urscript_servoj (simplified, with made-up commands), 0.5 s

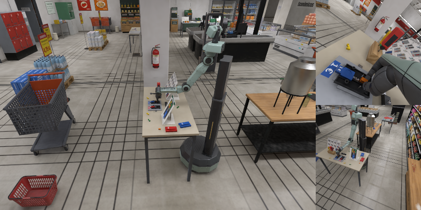R joints -23 25 61 -39 -87 91, 656 98 904, 1 -4 -100, 41 -91 4, 0, tips 20 44 148, 22 70 150, 8 54 76, -13 52 67. Torso joints 823. Base. Camera -374 1963 2133, 41 -75 -52, -88 -48 0
servoj([-0.3939, 0.4445, 1.0660, -0.6852, -1.5104, 1.5811])
rq_move(255)
set_thumb([0.020, 0.044, 0.148])
set_index([0.022, 0.070, 0.150])
set_middle([0.008, 0.054, 0.076])
set_ring([-0.013, 0.052, 0.067])
set_torso([0.823])
set_base([0.000, 0.000, 0.0000])

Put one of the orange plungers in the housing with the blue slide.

servoj([-0.3938, 0.4521, 1.0379, -0.6852, -1.4935, 1.5934])
set_thumb([0.022, 0.053, 0.145])
set_index([0.023, 0.061, 0.147])
set_middle([0.008, 0.053, 0.077])
set_ring([-0.013, 0.051, 0.068])
set_base([0.000, 0.000, -0.0001])
